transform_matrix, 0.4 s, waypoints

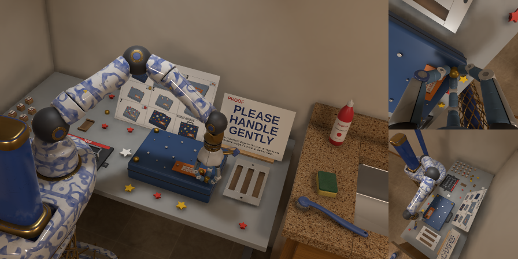R 238 -485 109, 0 1 -100, -100 8 0, 18, tips 0 -15 147, 16 9 146, -15 9 147. Base. Camera -855 -627 1215, 76 15 -63, 26 -96 9
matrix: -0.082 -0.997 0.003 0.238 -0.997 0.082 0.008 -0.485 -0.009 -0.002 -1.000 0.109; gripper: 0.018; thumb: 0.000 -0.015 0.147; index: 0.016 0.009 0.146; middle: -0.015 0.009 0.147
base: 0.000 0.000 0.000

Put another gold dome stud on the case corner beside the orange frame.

matrix: -0.081 -0.997 -0.002 0.236 -0.997 0.081 0.011 -0.485 -0.010 0.003 -1.000 0.101; gripper: 0.004; thumb: 0.000 -0.012 0.146; index: 0.014 0.008 0.145; middle: -0.011 0.007 0.145
